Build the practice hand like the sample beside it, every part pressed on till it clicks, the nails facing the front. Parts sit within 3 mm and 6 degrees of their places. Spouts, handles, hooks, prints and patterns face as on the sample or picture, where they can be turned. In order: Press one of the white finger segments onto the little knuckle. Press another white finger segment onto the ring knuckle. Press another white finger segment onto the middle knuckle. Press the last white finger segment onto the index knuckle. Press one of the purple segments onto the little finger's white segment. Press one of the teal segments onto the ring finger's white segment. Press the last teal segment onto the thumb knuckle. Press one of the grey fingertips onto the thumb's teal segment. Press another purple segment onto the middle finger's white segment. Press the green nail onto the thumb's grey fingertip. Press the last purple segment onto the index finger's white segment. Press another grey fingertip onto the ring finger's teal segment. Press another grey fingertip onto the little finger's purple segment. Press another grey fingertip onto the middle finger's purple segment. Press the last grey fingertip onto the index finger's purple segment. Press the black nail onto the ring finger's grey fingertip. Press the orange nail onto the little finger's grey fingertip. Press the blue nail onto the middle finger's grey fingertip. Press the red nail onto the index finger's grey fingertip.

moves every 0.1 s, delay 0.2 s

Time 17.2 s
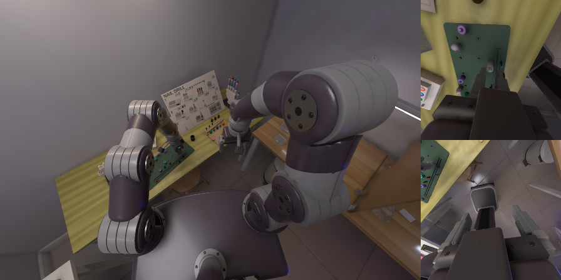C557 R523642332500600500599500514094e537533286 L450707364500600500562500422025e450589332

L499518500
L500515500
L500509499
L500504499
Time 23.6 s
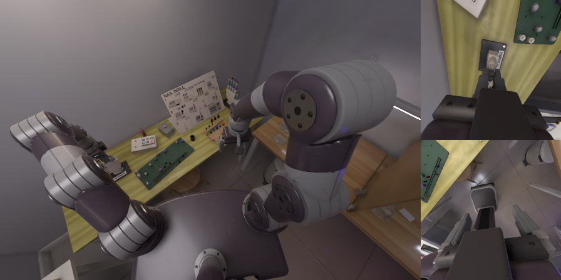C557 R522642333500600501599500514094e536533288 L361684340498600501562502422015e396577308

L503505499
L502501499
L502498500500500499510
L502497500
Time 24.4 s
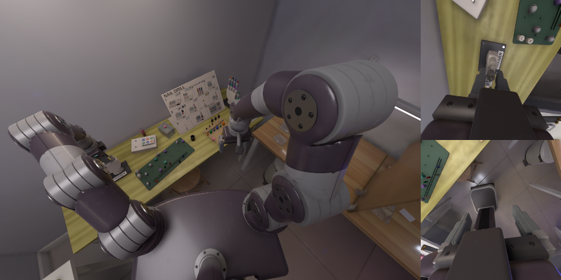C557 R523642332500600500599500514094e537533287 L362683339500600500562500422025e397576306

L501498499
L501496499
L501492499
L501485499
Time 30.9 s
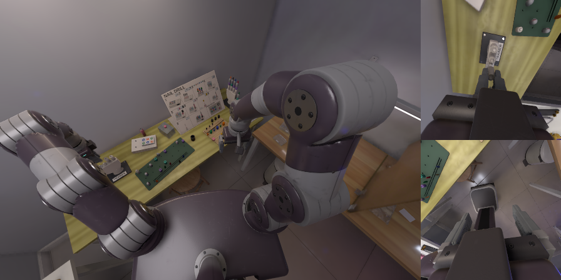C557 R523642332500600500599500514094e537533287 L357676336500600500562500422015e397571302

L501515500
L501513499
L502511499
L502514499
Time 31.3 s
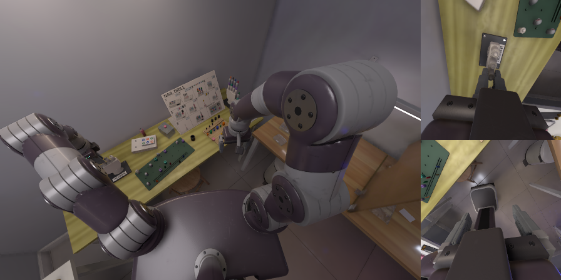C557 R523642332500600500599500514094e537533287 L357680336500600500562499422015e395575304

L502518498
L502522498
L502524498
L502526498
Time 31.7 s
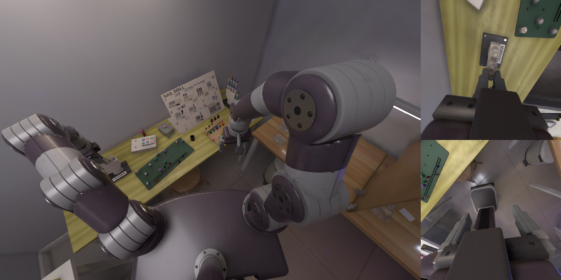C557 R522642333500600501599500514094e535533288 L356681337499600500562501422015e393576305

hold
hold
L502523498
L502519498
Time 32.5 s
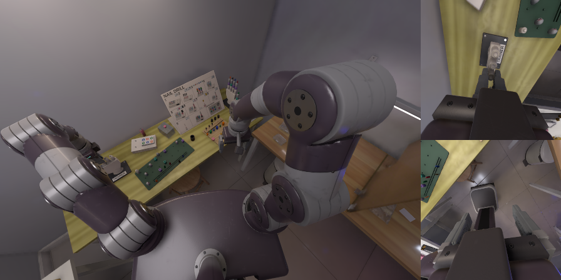C557 R523642332500600500599500515094e537533287 L357680336500600500562500422015e395575303

L501480496
L502487497
L501494499
hold
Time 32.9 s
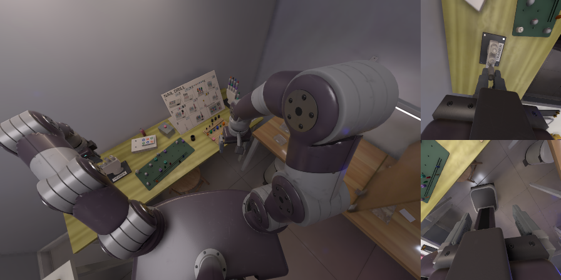C557 R523642332500600500599500514094e537533287 L357674335500600500562500422015e397571302

hold
hold
hold
L501501499
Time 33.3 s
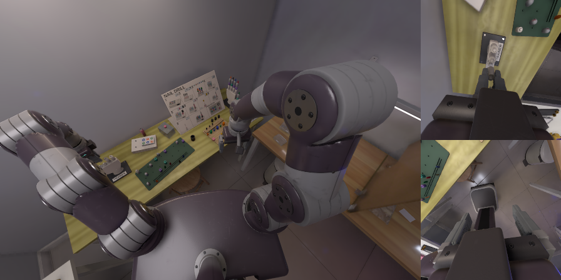C557 R523642332500600500599500514094e538533287 L357674335501600500562499422015e397571302

L501504500
L501510500
L501514500501500501500
L501515499
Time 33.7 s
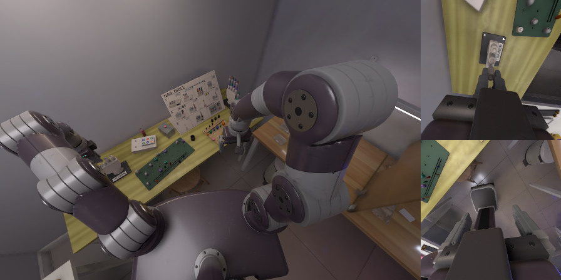C557 R523642333500600500599500514094e537533287 L357676336500600500562500422015e396572302

L501513499
L501510499
L502510500
L502510500
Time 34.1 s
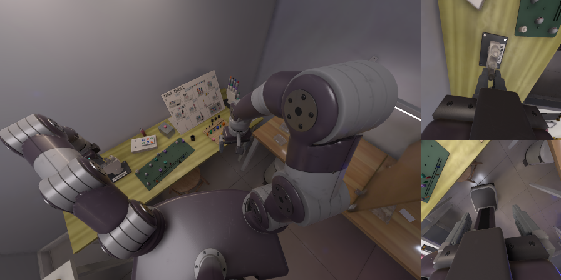C557 R523642332500600500599500514094e537533287 L357682336500600500562500422015e395576303

L502514499
L502516499
L502517499
hold
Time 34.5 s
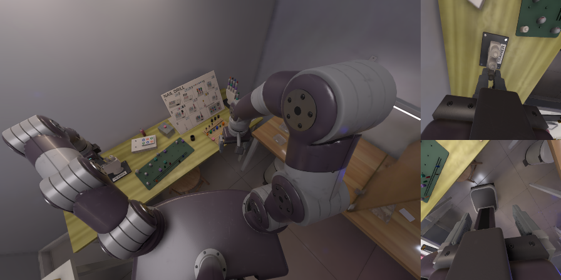C557 R522642333500600501599500514094e536533288 L356683336499600501562501422015e393577305

hold
L503511500
L502506500
L502502500
L502499500500501499511
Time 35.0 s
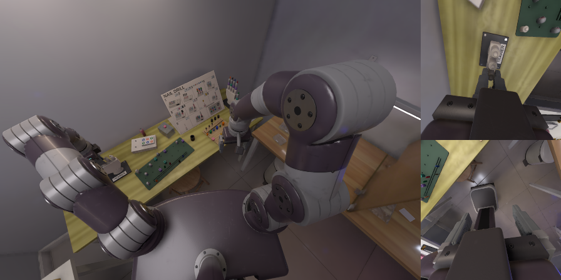C557 R523642333500600500599500514094e537533288 L356683336499600500562501422015e394577304

L502498500
L502498500500500500500
hold
hold
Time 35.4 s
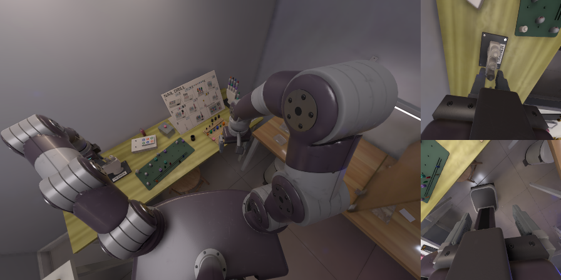C557 R523642332500600500599500514094e538533287 L357682335500600500562500421026e395576303

L501498499
L501497499
L501495500
L501491500
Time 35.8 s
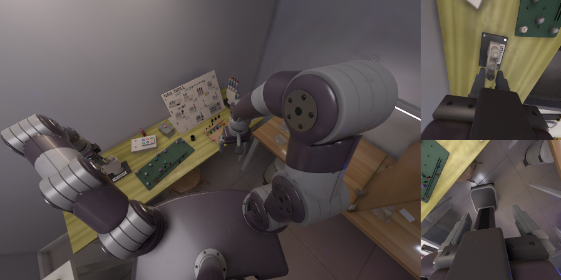C557 R523642332500600500599500514094e537533287 L357682335500600500562500421026e395576303

L501482499
L502473499
L505470499
L508473499
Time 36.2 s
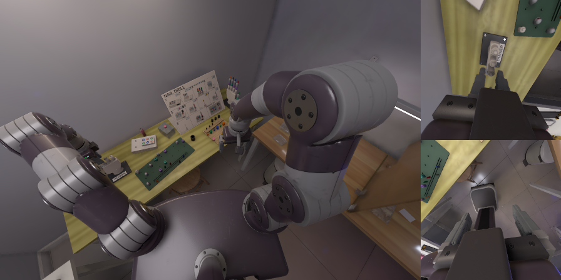C557 R523642332500600500599500514094e537533287 L357673336499600500562501421026e397571302

L516486498
L524500499
L534515499
L542526499
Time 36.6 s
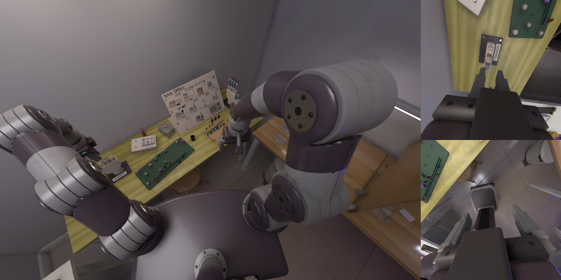C557 R523642333500600500599500514094e537533287 L365670336499600500562501422026e402565301

L548533499
Re500501500 L550535499e512509519
L543537498
L532537498
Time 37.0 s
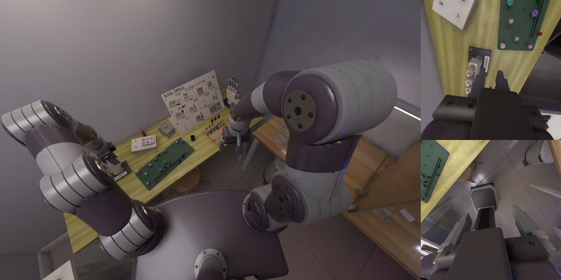C557 R523642332500600500599500514094e537533287 L383683336499600500562500422026e407567307

L519536499
L509534499
L503529499
L501525499
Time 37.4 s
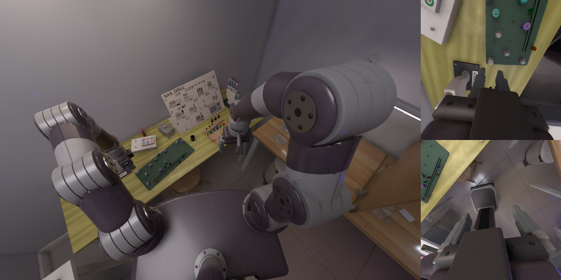C557 R523642332500600500599500514094e537533286 L392699335500600500562500421026e408578314

L500516499
L500509499
hold
L501500499
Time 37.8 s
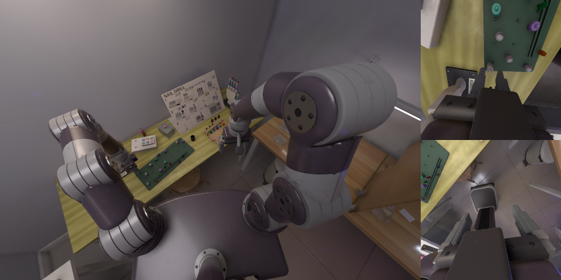C557 R523642332500600500599500514094e537533286 L392707335500600500562500421026e406585316

hold
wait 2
L500502499
L499506499
L498513499
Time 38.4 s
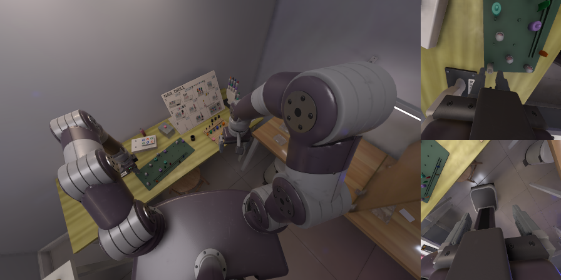C557 R523642332500600500599500514094e537533287 L392708335500600500562500421026e406585316

L498519498
L500517498
L501510499
L501503500
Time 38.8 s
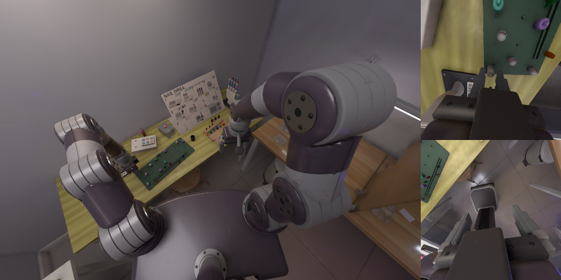C557 R523642332500600500599500514094e537533286 L391714335500600500562500422026e405592317

L501500499500500500474
hold
hold
hold
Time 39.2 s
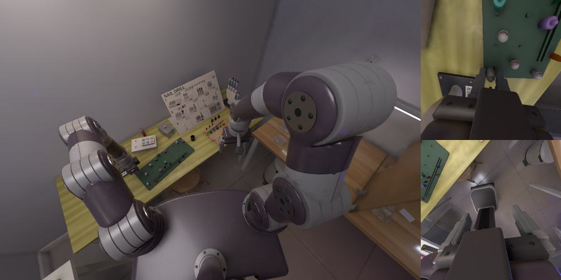C557 R523642332500600500599500514094e537533286 L391716335500600500562500422015e404593317

hold
L500496500
L500492499
L501483499
L501474499
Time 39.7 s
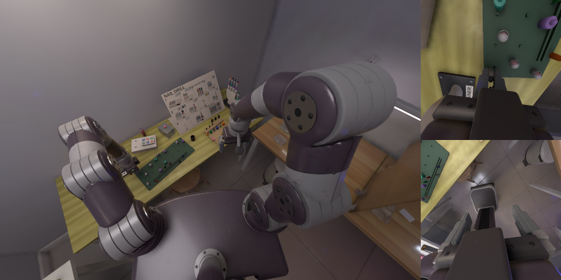C557 R523642332500600500599500514094e537533286 L391715335500600500562500421015e405592317

L497464499
L491457498
L481456498
L471456497
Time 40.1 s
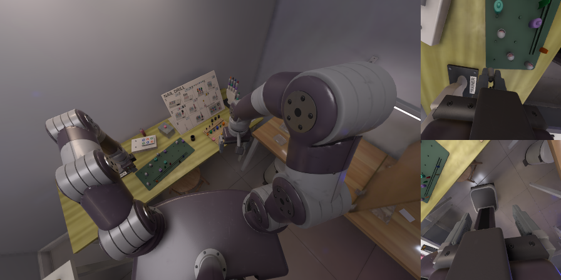C557 R523642332500600500599500514094e537533286 L389701335500600500562500421015e406579313

L462457495
L455458495
L454459496
L456461496
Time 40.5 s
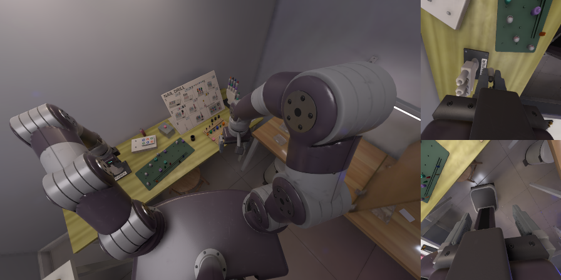C557 R523642332500600500599500514094e537533287 L371680333500600500562500421015e402569304

L462467496
L470476496
L478490497
L485502497
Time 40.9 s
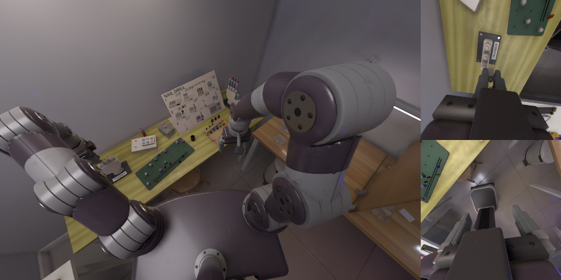C557 R523642333500600500599500514094e537534287 L357669332500600500562500421015e398566299

L492511498
L496515499
L500513499
L501507499
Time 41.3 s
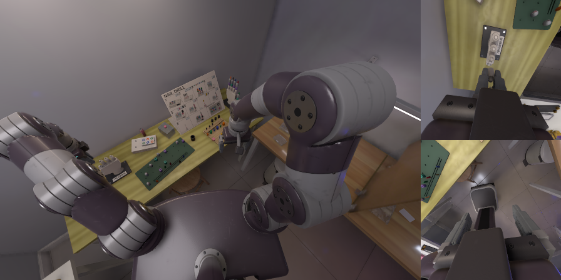C557 R523642332500600500599500514094e537534287 L352673331500600499562499421015e394571299

hold
hold
hold
L501499500
hold
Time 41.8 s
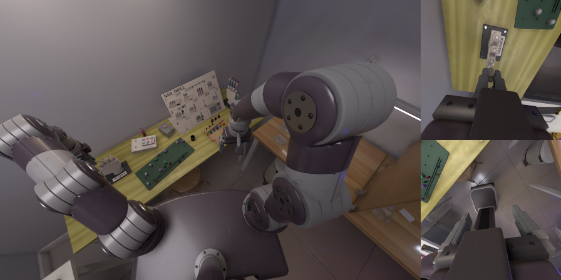C557 R523642332500600500599500514094e537533287 L352675331500600500562500421015e394572300

hold
hold
L501501499
L501504499501500500500
L502509500
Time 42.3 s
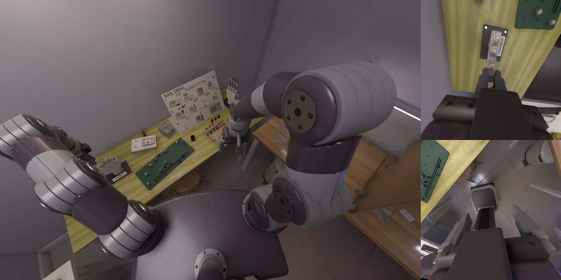C557 R523642332500600500599500514094e537533287 L352675331500600500562500421015e394572300

L502514500
L502515499
L501513499
L501510499
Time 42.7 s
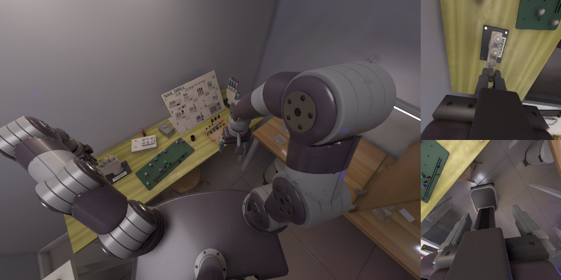C557 R523642332500600500599500514094e537533287 L352680332500600500562500421015e392576301

L502509499
L502509499
L502512499
L502514499
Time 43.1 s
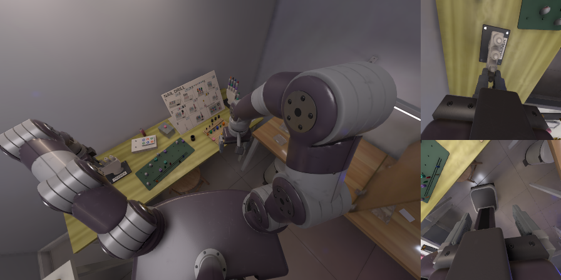C557 R523642333500600500599500514094e537533287 L352684332500600501562501421015e391578302

L502515498
hold
hold
L502516498
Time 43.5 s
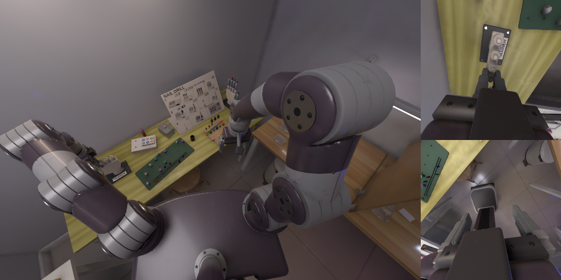C557 R522642333500600500599500514094e536534288 L351684333499600501562502421015e390579302

L502517498
L502518498
L502519498
hold
hold
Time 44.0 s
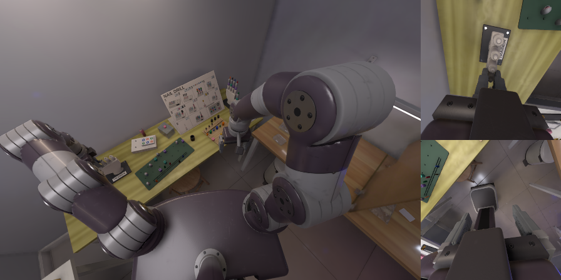C557 R522642333500600501599500514094e536534288 L351684333499600501562501421015e390579303

L502513499
L501507499
L501502499
L501499499500500500511
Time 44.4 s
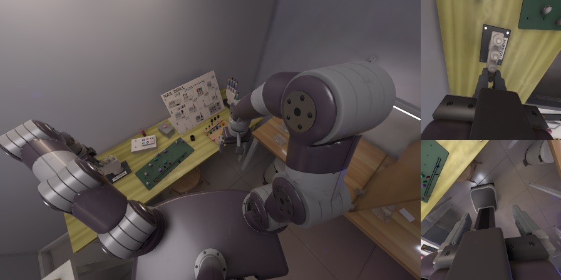C557 R523642333500600500599500514094e537533287 L352684332500600500562500421015e391579302

L501498499
L501497499
L501497499500500500500
hold
